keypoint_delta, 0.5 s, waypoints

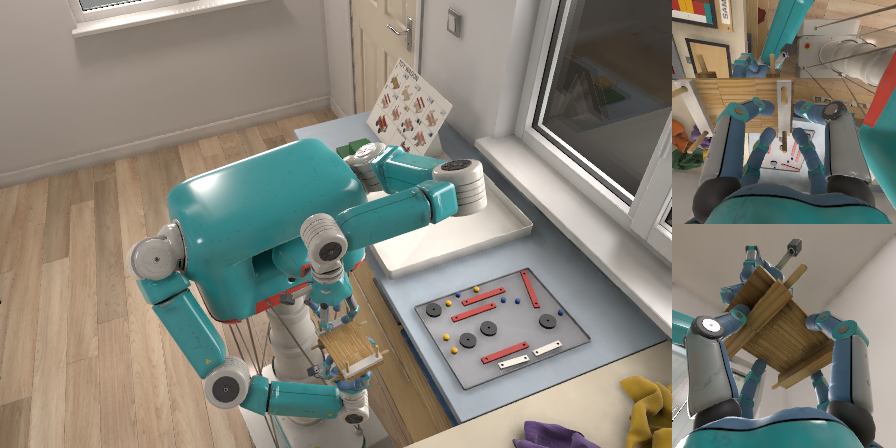R -32 900 591, 0 -100 1, 48 -1 -88, 93, tips 0 -53 123, 39 0 123, 0 53 123, -41 0 124. L -60 848 641, 1 100 -2, -96 2 29, 33, tips 0 24 123, 23 0 123, 0 -23 123, -23 0 123. Base. Camera 1203, -4 68 73, 100 6 0

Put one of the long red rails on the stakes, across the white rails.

R500500500507500487493500513t500542490i451503470m500446480r550503471 L593453532494501504507500497t500503500i504500500m500496500r496500500 B500500500
